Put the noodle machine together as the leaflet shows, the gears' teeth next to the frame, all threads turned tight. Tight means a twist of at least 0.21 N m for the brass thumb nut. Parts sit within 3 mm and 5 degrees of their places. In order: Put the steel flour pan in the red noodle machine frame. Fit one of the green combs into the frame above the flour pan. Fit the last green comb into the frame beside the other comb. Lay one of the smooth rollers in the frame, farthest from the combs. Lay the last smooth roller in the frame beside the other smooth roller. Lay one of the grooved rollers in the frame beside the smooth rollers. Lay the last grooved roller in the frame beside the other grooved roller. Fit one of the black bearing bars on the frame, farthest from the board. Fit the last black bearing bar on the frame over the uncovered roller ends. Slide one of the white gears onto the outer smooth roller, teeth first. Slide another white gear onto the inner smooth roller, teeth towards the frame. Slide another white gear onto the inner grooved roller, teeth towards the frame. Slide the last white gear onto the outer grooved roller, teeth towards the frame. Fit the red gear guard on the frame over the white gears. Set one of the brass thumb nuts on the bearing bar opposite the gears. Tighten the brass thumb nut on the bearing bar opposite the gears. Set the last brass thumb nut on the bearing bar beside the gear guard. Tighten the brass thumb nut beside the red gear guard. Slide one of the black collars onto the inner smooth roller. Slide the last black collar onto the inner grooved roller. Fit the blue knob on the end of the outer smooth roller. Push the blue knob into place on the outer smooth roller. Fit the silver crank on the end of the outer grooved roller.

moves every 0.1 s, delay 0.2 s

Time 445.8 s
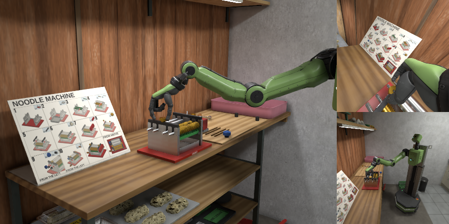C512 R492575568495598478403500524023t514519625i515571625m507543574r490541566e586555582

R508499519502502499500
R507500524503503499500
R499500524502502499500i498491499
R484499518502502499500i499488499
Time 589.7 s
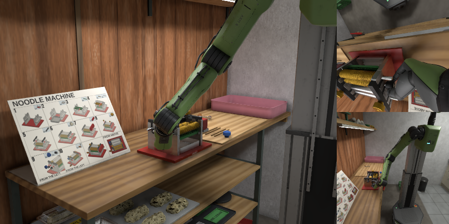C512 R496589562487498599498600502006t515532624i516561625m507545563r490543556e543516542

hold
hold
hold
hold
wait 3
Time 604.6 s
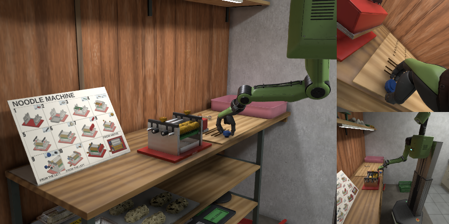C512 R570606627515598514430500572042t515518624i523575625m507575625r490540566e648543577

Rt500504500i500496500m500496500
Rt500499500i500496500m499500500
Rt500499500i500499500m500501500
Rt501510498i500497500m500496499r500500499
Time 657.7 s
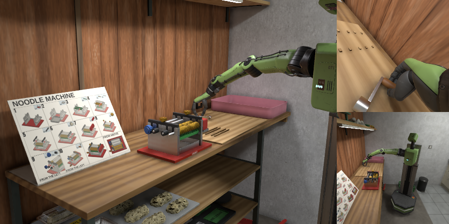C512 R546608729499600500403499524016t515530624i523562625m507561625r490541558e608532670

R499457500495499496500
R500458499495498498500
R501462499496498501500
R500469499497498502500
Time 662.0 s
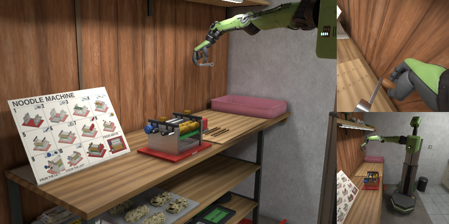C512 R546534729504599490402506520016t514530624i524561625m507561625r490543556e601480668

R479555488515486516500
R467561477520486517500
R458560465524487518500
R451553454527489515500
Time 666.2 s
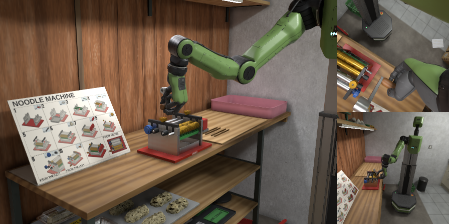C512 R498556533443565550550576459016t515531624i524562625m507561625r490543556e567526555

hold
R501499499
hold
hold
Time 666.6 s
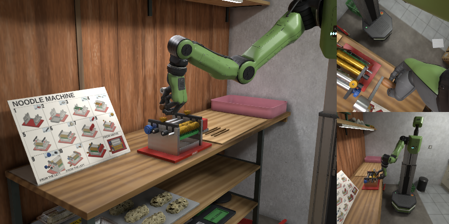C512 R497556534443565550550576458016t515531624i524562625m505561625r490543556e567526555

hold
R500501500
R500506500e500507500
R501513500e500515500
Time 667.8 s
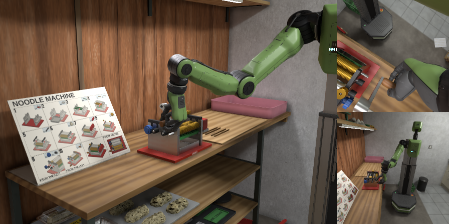C512 R498571534443565550550576458016t514531624i524562625m505561625r490543556e567541555

R500519500e500521500
R500520500e500521500
R500518500e499520500
R501512500e499517500
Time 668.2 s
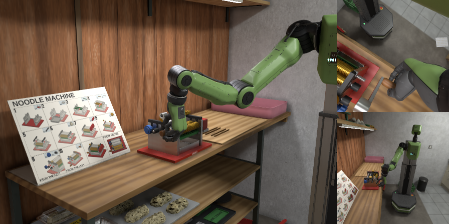C512 R498580534443565550550576458016t514531624i524562625m505561625r490543556e567550555

hold
R500500500
hold
hold
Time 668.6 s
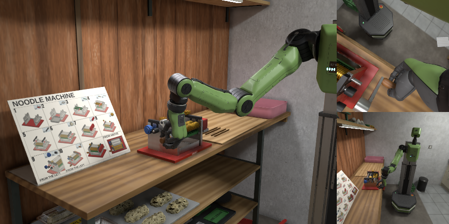C512 R498587534443565550550576458016t514531624i524562625m505561625r490543556e567556555

hold
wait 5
R501500501
hold
hold
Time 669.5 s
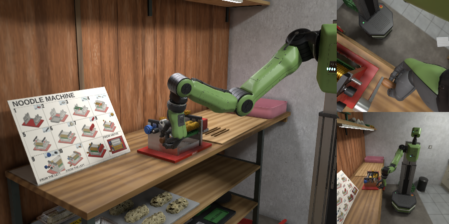C512 R498587534443565550550576458016t514531624i524562625m505561625r490543556e567556555

hold
R501509502
R502520503501500500500
R503526504
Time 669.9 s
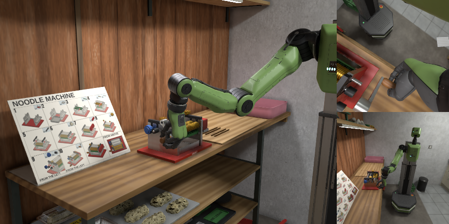C512 R498587534443565550550576458016t514531624i524562625m505561625r490543556e567556555

R503526503
R503523503
R502517502
R502510501
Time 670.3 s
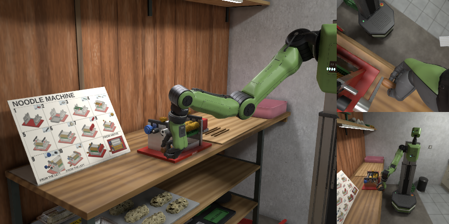C512 R499598536443565551550576459016t514531624i524562625m505561625r490543556e569559557

R501503500500499500500
hold
R500499500
hold
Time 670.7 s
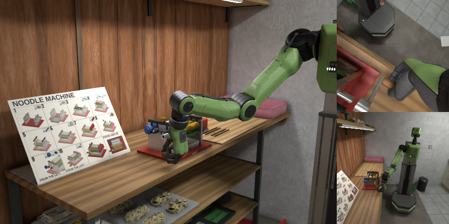C512 R499601536443564550550576459016t514531624i524562625m505561625r490543556e570561558

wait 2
R503500504501501500500
R506500507
R507501509501501501500
R506501509501500501500
hold
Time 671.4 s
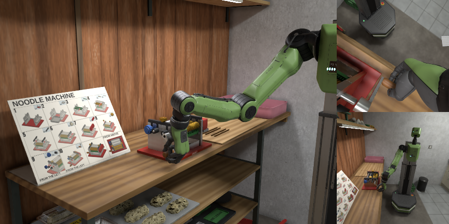C512 R501601538443564551550577460016t514531624i524562625m505561625r490543556e571562559

Rt502524491m501488494
R500499500
hold
hold
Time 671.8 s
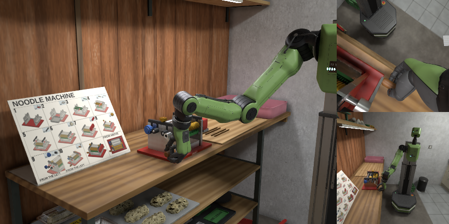C512 R502602540442563552549578461016t514531624i524561625m506561625r490543556e572564561

hold
hold
R504500506501500501500
R507500511501500502500
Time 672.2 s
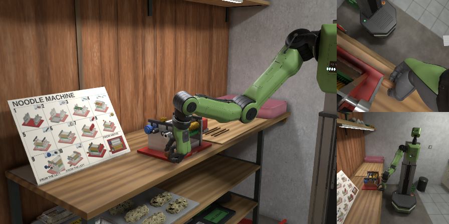C512 R502602540442563552549578461016t514531624i524561625m507562625r490543556e572564561

R508501512502500502500
R506500510
R504500506501500501500
hold
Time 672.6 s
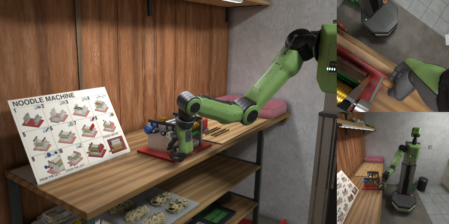C512 R504602543441561553548579462016t514531624i524561625m507561625r490543556e574567564

hold
hold
R492504507501500501500t502518494i498490497m499490496
R483508512502500501500t502514496i498492498m499492497
R482507514502500501500t502511497i499493498m499493497
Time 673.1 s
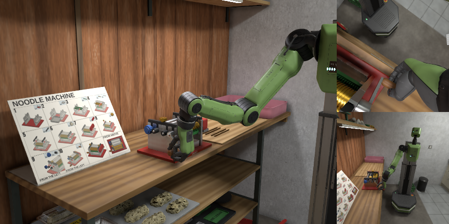C512 R505602544440560553547580462016t514531624i524561625m507562625r490543556e575568566

R486504512501500501500t501508498i499493498m499494497
R492501507501500501500t501506499i499494498m499494498
Ri499494498
Ri500496499m500498500
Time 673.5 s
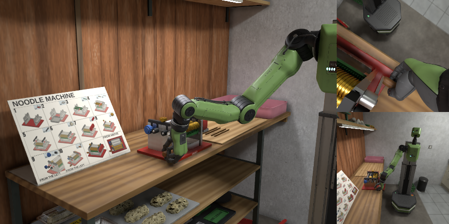C512 R498605549440558554546581464012t515534623i524561625m506561625r490543556e572566567

hold
hold
Rt500502500
hold
R500499500t500501500
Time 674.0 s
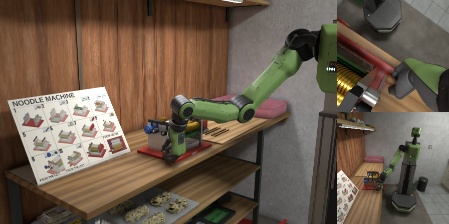C512 R497605550439558555545582464007t515537623i524560625m506557624r490543556e572565568

R499499501r500499501
R497499502t500502499i499495499m500498499
R496499503
R497499502m500498500
Rt500501500
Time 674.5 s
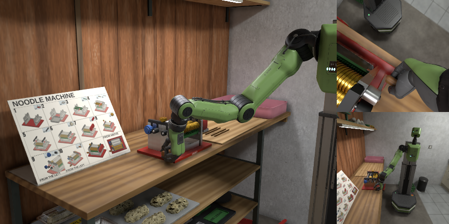C512 R496605550439558555545582464006t515538623i524560625m506557624r490542557e572565568

hold
hold
R501499500500500500500
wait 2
Ri500497500
Rt500501500i500500501m500501500
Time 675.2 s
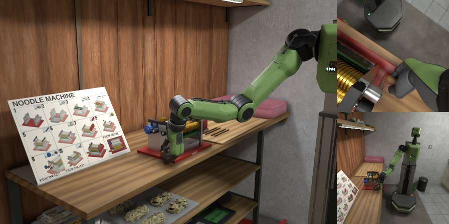C512 R496605551439557555545582464005t515538623i524560625m506556625r490542557e571565568

Rt500498500i500501500m500502500
Rt500497500i500502499m500503500
Rt500495500i500503499m500503500
Rt500492501i499505499m500508500r500499502
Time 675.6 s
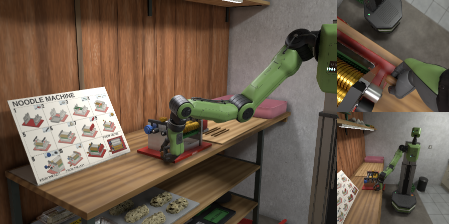C512 R496605551439557555545582464008t515537623i524563626m506559625r490542557e571565568

Rt500493501i499505499m500508500r500499505
Rt500494501i499504499r500499505
Rt500496501i500504500r500499505
Ri500504501r500499504
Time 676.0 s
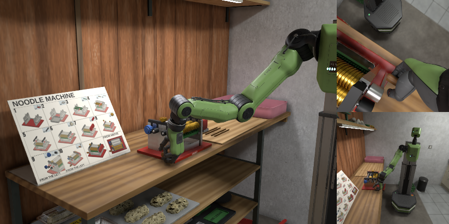C512 R496605551439557555545582464022t515529624i523567625m506567625r490541560e571565568

hold
Rr500500502
Ri501504501
hold
hold
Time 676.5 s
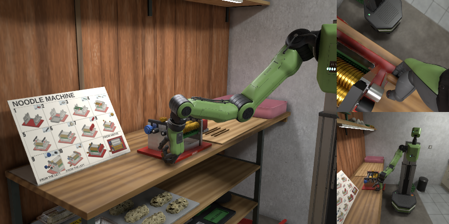C512 R496605551439557555545582464027t515526624i523568625m506568625r490540566e571565568

R499502499t500491500i500513500m500508500
R498502498i500515500
R498503497499500500500i500516500
R498505497i500515501
Ri501510500
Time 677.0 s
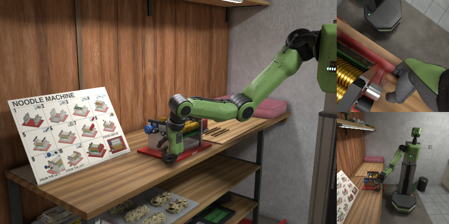C512 R495604550439558555545582464040t515519625i523573625m506575625r490540566e571564567

Ri501502500
Ri500501500m500502501
Ri500499500
Ri500498500
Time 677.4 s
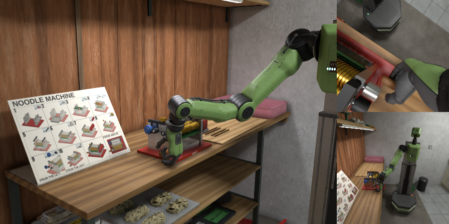C512 R495605549439558554545581464047t515517624i524583625m506575625r490540566e570564566

Ri500497500m500502500
Ri500495500
Ri500495500
R501500500m500503500
R505496496
R509491492499500500500
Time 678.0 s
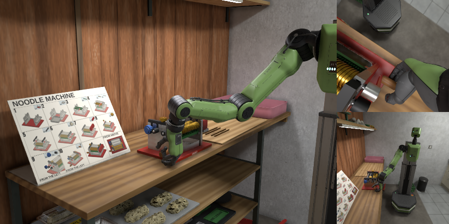C512 R495605549439558554545581464045t515517624i524579625m506575625r490540566e570564566

R512488490499500500500
R513486489499500500500m500499500
R512484489499500499500
R510481489499500499500
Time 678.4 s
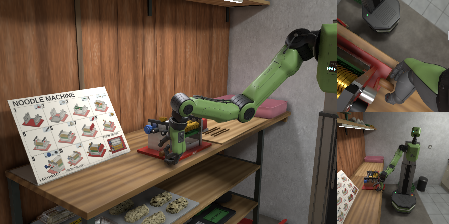C512 R498603547439559554546581463045t515517624i524576625m506578625r490540566e572565566

R504474491
R498467493499499500500
R492460493498499502500
R488455489496499504500
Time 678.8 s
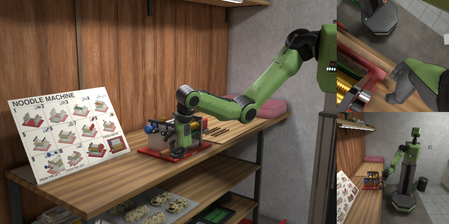C512 R502594542440561552547580461045t515517624i524576625m506577625r490540566e572565564

R487453480494497507500
R489455471491494510500
R497464463490493510500
R504474459490492507500
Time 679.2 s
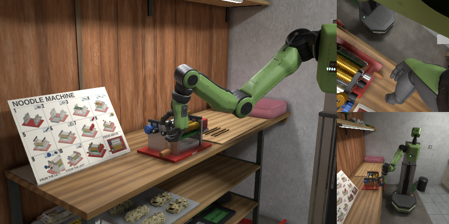C512 R497576536435560547543580458045t515517624i524576625m506577625r490540566e567558559

R507484464492493505500
R506488473494495504500
R503494485496497502500
R501498495
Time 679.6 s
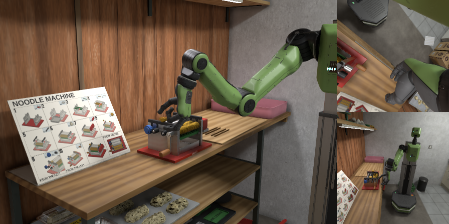C512 R497564520424557532539578451045t515517624i524576625m506576625r490540566e568555551

hold
R500500500500500500500
hold
hold
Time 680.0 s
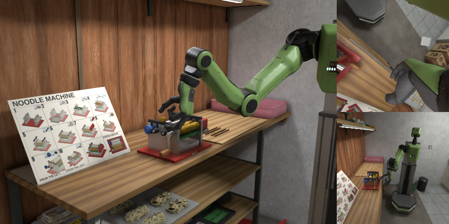C512 R498562516423557528539577450045t515517624i524576625m506576625r490540566e569555549

hold
hold
hold
hold
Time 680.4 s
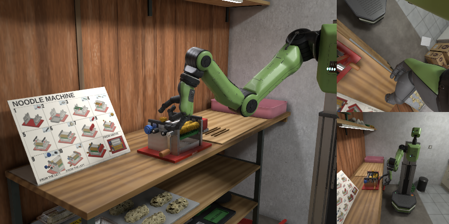C512 R498562516423557528539577450045t515517624i524576625m506576625r490540566e569555549

hold
hold
hold
hold
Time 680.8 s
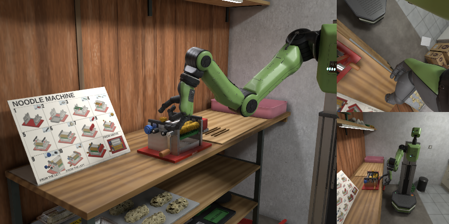C512 R498563516423557528539577450045t515517624i524576625m506576625r490540566e569555549

done
